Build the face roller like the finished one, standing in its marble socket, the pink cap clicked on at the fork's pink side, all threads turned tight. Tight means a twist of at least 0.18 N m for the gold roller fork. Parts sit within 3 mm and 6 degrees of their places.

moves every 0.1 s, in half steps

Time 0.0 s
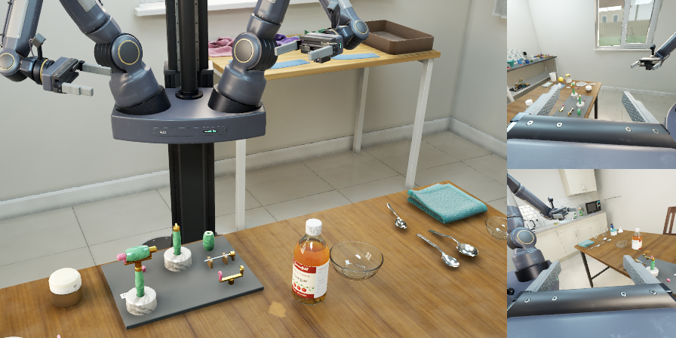C526 R409613604598511486485511402110e363542654 L528596614426507433434511574110e532534688

R499498502 L499500502
B502497502
B507490508
B515480517
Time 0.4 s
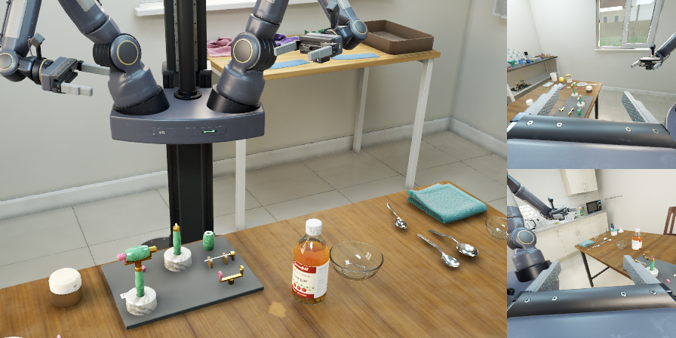C526 R409613601599511487486511402110e362542652 L528596614427507432433511573110e531534687

B523471526
L495498496 B529462532
B534456538
B538451542
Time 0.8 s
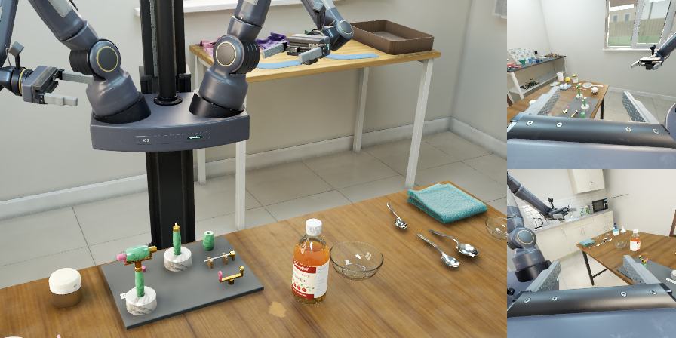C526 R403613583599511497496511401110e353542631 L520596606434507425426511566110e518534681

B541448546
B541448546
B542447547
B539451543
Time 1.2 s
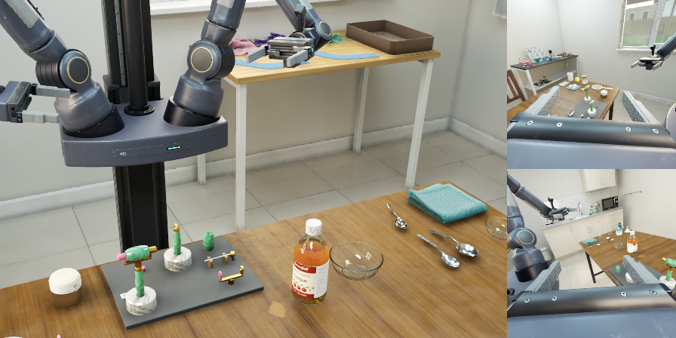C526 R399613556599511511509512401110e343542598 L511596595445507417418511556110e500534670

B534457537
B529463532
B522470526
B515480518
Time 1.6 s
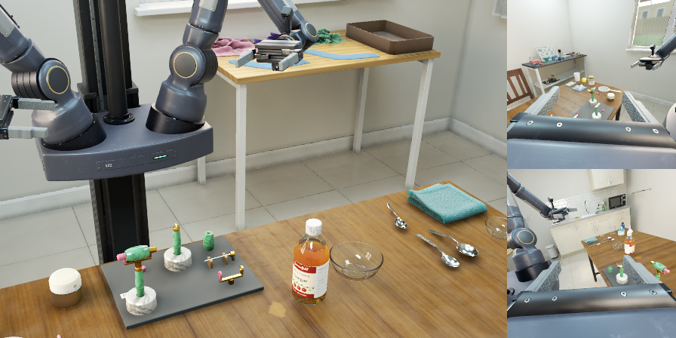C526 R398613539597511519518512402110e338542574 L507596588452507412413511548110e487534660

R502498507 B508489509
hold
hold
hold
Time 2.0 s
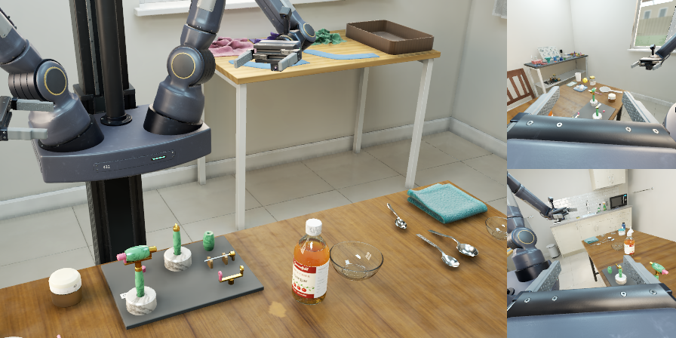C526 R398613538597511520519511402110e338542570 L507596588453507412413511547110e485534658

hold
R503506500498500509460 L496506492501508496462
R509514502495498519460 L492516484503516492500
R516526502491496531460 L488530470507528485500
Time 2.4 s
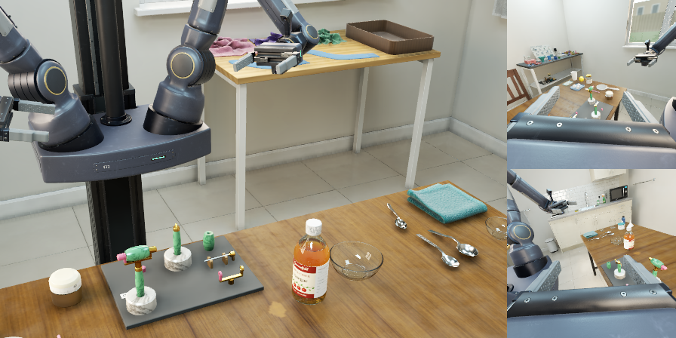C526 R399615538596520521519511402110e339541572 L505599585447510416417514554106e488534657

R523536500488496541500 L484540459509538479500
R527544498483498551460 L481552447511548470500
R530552498480498558460 L479564436511556463500
R535560494473500560461 L480572428509558456500
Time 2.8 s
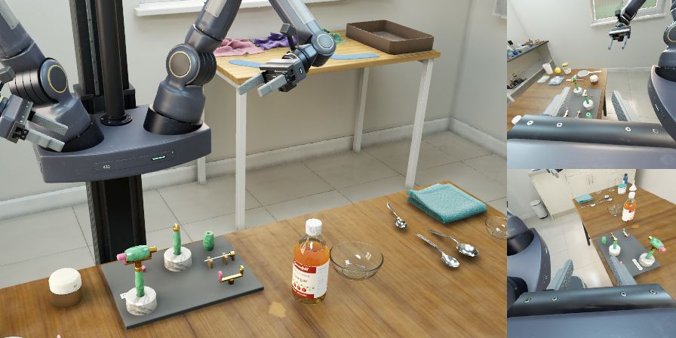C526 R405626537581556518517506402057e342537579 L501610573425531442447524581072e501539649

R539566492469504559500 L481574427507558452500
R544570489461508553500 L482572425502556451500
R552574485456510544500 L485574422501554450500
R562574482454514527500 L487576422499552449500
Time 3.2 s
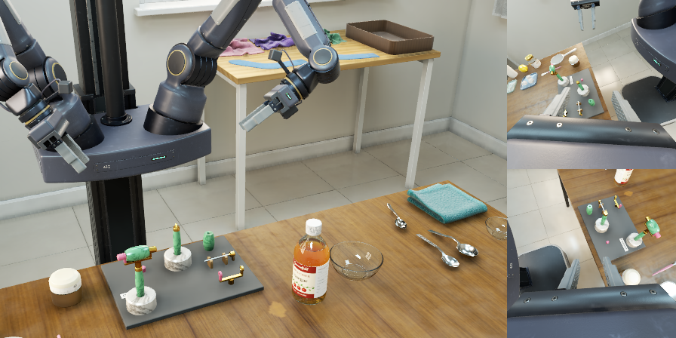C526 R414639535559581498514487402040e345536580 L499624559422555470487533594072e511547632

R571578484456516511500 L485578418496552446500
R574574487466520491500e534548369 L488576417493550447500
R574574489476522476500e524588336 L491576414493550447500
R573566491489524461500e505626327 L493576411492550448500
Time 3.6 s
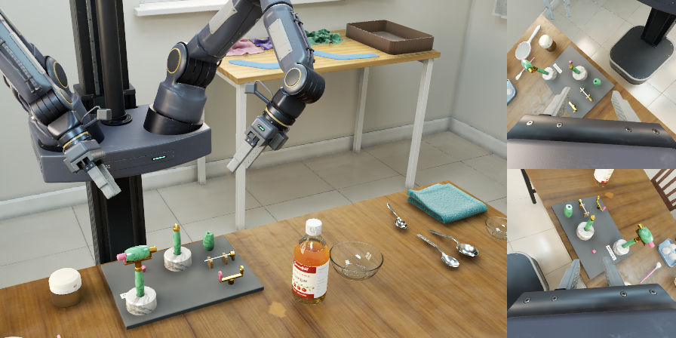C526 R432656531560573468497462408040e351545555 L496643538446584497541530586072e511555610

R569560493500526452500e500656338 L495574412491548450500
R562548495510526445500e480680366 L494572414490548451500
R557546499517524439500e464708391 L494574409488550450500
R549540495518524441500e455714424 L496572408487548452500
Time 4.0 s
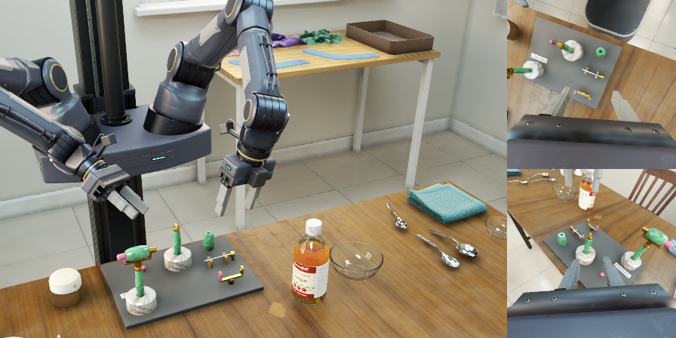C526 R445666530578549461469476408040e349581526 L495658519478597504576515563072e501564589

R545536494519522444500 L496568414488542457500
R542534492517518452500 L498572435490532467500
R539534489514514463500 L500576457493520477500
R536528490507508478500 L504566482496510489500
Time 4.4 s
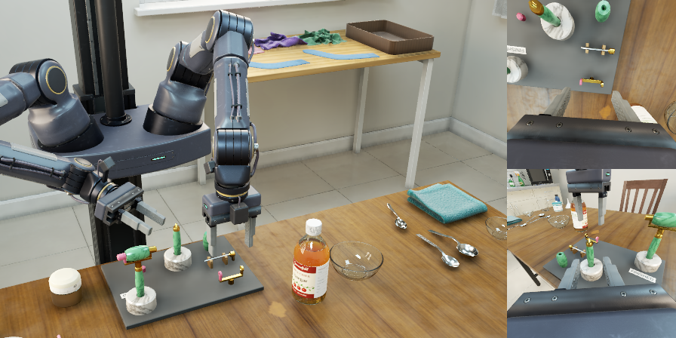C526 R454673528585527455454499411040e343618521 L494673506500600500589500545072e491575576

R531524489 L502554497
R519514492 L503530502
R508506499
L500500503
hold
